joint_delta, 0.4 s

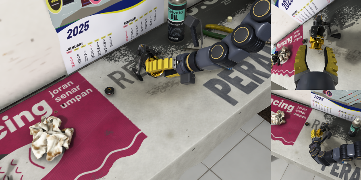R joints -26 27 -6 13 -61 22 -2, 542 133 69, 48 -66 -57, -79 -4 -62, 46. Camera 785 619 564, -23 -66 -72, -92 39 -6

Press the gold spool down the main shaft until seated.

R495500498498509503495498
